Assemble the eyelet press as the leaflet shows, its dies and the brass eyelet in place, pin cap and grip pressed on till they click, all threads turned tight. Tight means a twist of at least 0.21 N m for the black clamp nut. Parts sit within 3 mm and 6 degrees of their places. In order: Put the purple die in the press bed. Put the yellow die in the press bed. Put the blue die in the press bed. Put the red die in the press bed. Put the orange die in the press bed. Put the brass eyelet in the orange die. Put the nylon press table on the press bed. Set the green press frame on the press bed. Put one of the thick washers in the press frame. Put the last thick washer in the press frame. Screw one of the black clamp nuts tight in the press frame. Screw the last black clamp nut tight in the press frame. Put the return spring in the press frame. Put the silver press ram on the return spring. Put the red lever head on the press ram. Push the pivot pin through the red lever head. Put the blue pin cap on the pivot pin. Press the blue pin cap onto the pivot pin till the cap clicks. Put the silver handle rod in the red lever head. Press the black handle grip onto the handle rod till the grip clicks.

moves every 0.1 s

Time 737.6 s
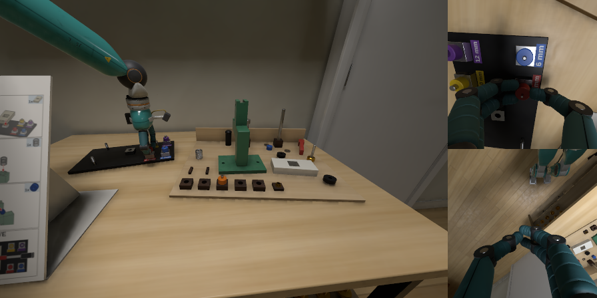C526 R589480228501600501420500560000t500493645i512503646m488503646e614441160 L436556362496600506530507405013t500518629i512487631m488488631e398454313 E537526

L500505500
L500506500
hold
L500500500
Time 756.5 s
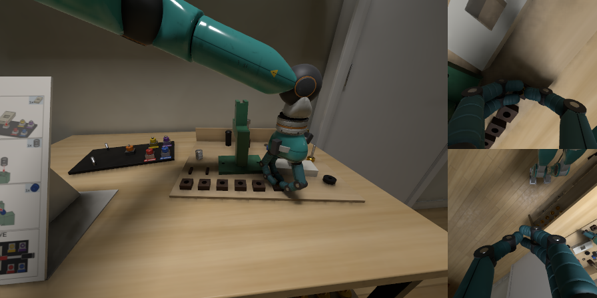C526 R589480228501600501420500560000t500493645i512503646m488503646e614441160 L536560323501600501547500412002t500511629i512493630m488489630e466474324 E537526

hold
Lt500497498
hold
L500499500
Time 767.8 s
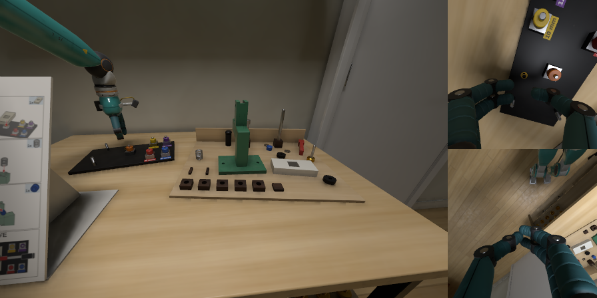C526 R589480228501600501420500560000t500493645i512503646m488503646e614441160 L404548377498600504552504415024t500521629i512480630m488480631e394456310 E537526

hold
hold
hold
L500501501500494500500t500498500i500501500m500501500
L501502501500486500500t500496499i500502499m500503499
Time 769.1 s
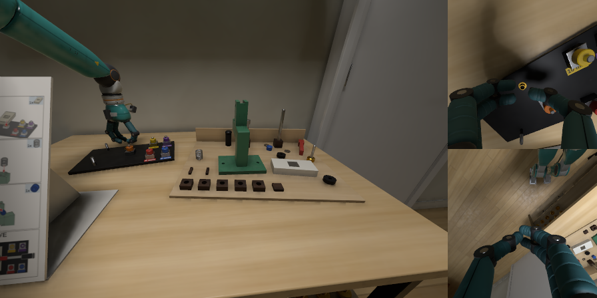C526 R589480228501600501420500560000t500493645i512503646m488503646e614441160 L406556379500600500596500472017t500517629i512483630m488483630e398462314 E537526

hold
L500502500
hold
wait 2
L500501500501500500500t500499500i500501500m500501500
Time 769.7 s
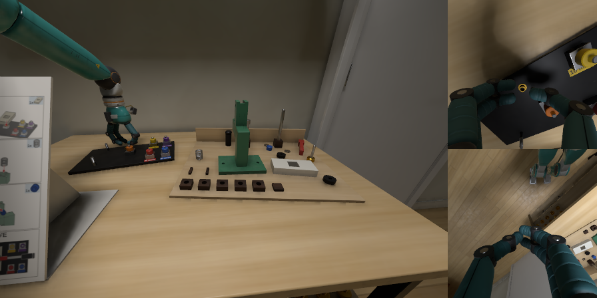C526 R589480228501600501420500560000t500493645i512503646m488503646e614441160 L406557379499600500596500472019t500519629i512482630m488483631e398463314 E537526

L500503500t500497499i500502499m500502499
L500505500501501499500t500499500i500501500m500501500
L501506500501501499500t500498499i500502499m500502499
L500506500t500500501i500501501m500500501e503500502
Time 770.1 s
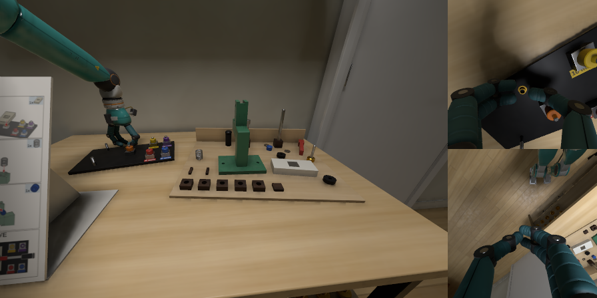C526 R589480228501600501420500560000t500493645i512503646m488503646e614441160 L406559379500600501596500471016t500517629i512484630m488484630e398463314 E537526

L500506500t500499500i500501500m500501500
L500505500t500498499i500502499m500502499
L500506500t500500501i500500501m500500501
L500506500i500500501m500500501
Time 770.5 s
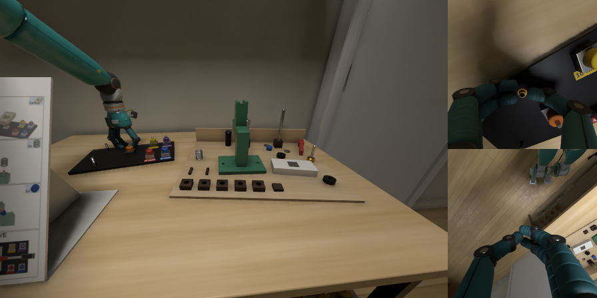C526 R589480228501600501420500560000t500493645i512503646m488503646e614441160 L406561379500600501596500471013t500516628i512485630m488486630e399464315 E537526

L500500500t500501501i500499501m500499501
Lm500498501
hold
hold
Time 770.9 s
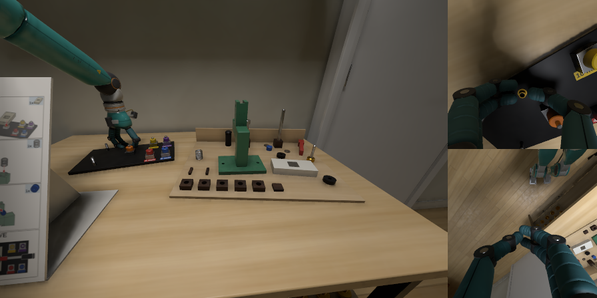C526 R589480228501600501420500560000t500493645i512503646m488503646e614441160 L406561379500600502596500471014t500516629i512485630m488485630e399464315 E537526

Lt500501501m500498501
hold
Lt500500501m500499501
Lt500495500i500505500m500504500
Lm500505500
hold
Lt500497500i500505500m500505500
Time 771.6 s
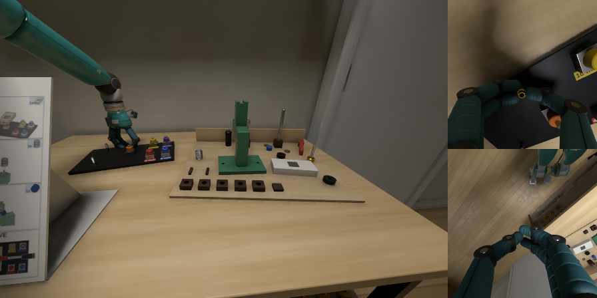C526 R589480228501600501420500560000t500493645i512503646m488503646e614441160 L406561379500600501596500471007t500513630i512489630m488487631e399464315 E537526

Lt500501500i500505500m500499500
Li500505500m500500499
Lt500500499i500500499m500501499
Lt500497499i500500499m500503499
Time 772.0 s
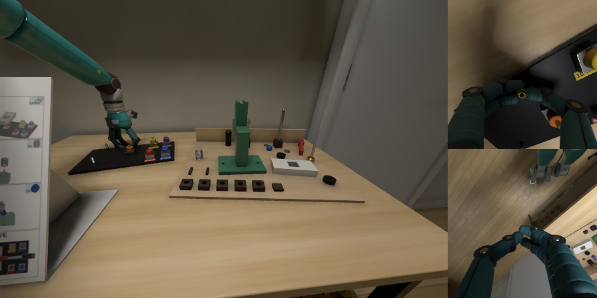C526 R589480228501600501420500560000t500493645i512503646m488503646e614441160 L406561379500600501596500471005t500513629i512494630m488488630e399464315 E537526

Li500500499m500504499
Lt500497499
hold
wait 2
L500499500
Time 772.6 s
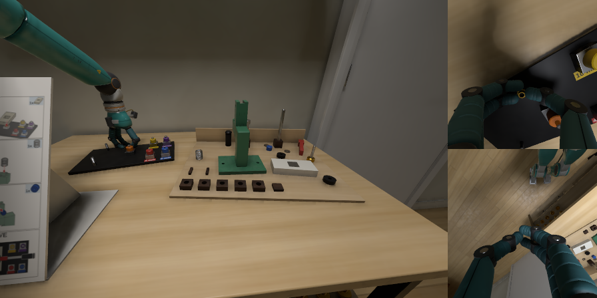C526 R589480228501600501420500560000t500493645i512503646m488503646e614441160 L406561379500600501596500471005t500512629i512493629m488487631e399464315 E537526

L500497500
L500494500
L500491500
L500490500
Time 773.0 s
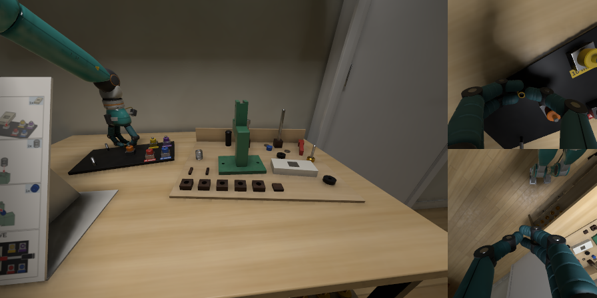C526 R589480228501600501420500560000t500493645i512503646m488503646e614441160 L406558379500600502596500471005t500512629i512493629m488487631e399462314 E537526

L500490500
L500491500
L501491500
L505487496500499500500
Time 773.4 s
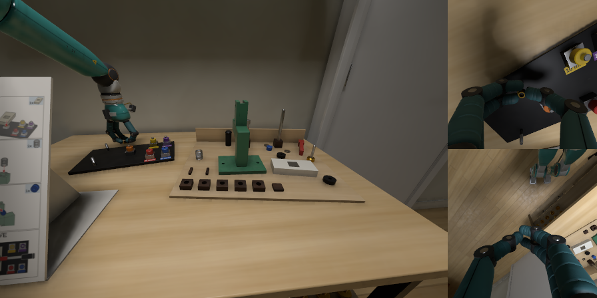C526 R589480228501600501420500560000t500493645i512503646m488503646e614441160 L406554379500600502596500471005t500512629i512493629m488487631e398460313 E537526

L509483491500498500500
L515482485499497500500
L519485481499496500500
L518494482499497500500
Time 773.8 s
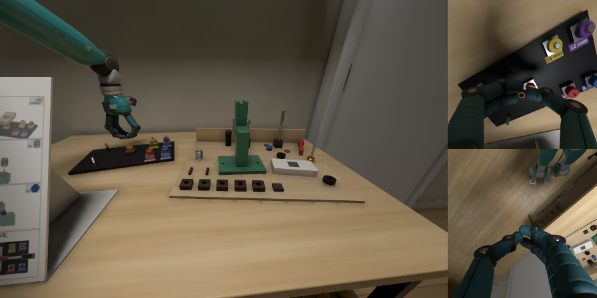C526 R589480228501600501420500560000t500493645i512503646m488503646e614441160 L413547372500600501597500476005t500512629i512494629m488487631e394454310 E537526

L513504486499498500500
L507509493
L502509498500499500500
hold
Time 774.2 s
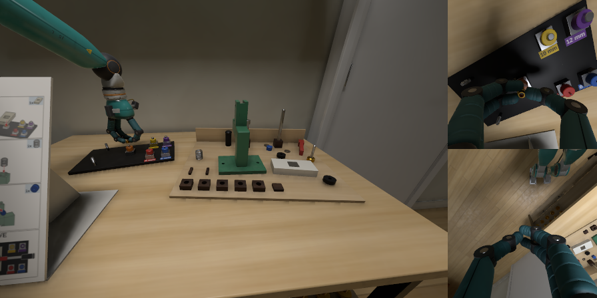C526 R589480228501600501420500560000t500493645i512503646m488503646e614441160 L416551369500600501597500477005t500512629i512494629m488487631e393454309 E537526

L500502500
hold
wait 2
L500501500501500501500
L501502500502500503500
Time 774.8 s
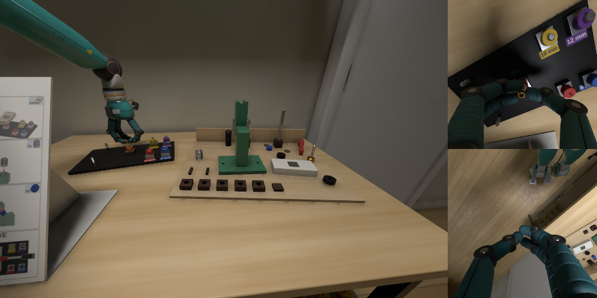C526 R589480228501600501420500560000t500493645i512503646m488503646e614441160 L416551369500600501597501477005t500512629i512494629m488487631e393454309 E537526

L501503499502500503500
L501505499
L500505500
L500506501
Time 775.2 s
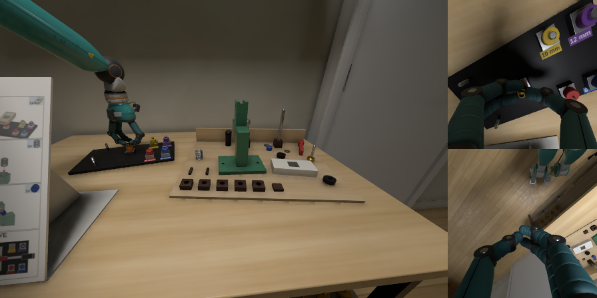C526 R589480228501600501420500560000t500493645i512503646m488503646e614441160 L416553369497600503597504477005t500512629i512494629m488487631e394454310 E537526

L500506500m500505498
L500505500
L500503500
L500500500
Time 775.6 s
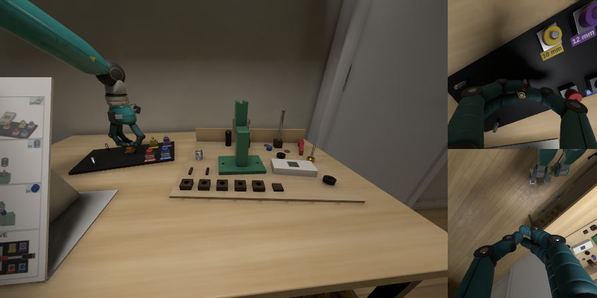C526 R589480227501600501420500560000t500493645i512503646m488503646e614441160 L416554370497600503597504477005t500512629i512494629m488487631e394455310 E537526

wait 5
Lt500498499m500503498
Lt500499500m500501500
Lt500501500i500499500m500499500
Lt500503500i500497500m500497500
Lt500504500i500496500m500496500
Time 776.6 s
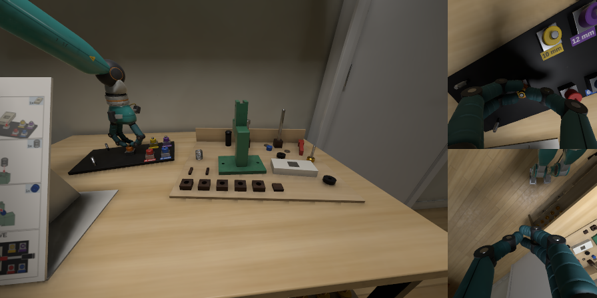C526 R589480228501600501420500560000t500493645i512503646m488503646e614441160 L416554369497600503597504477006t500513629i512493629m488487631e394455310 E537526

Lt500505500i500495500m500495500
Li500497500
Lt500502500i500497500m500498500
L500498500i500496501m500501500
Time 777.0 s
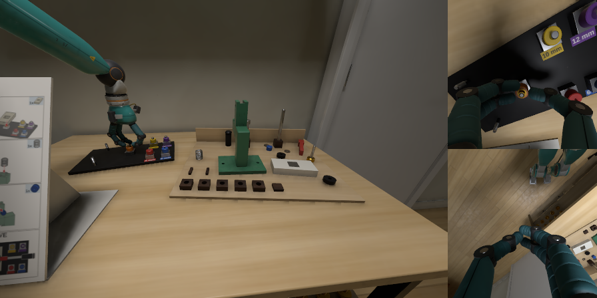C526 R589480228501600501420500560000t500493645i512503646m488503646e614441160 L416554369497600503597504477015t500518629i512488629m488482631e394455310 E537526

L500490500t500499500
L500483500i500497501
L501480499
L501483499
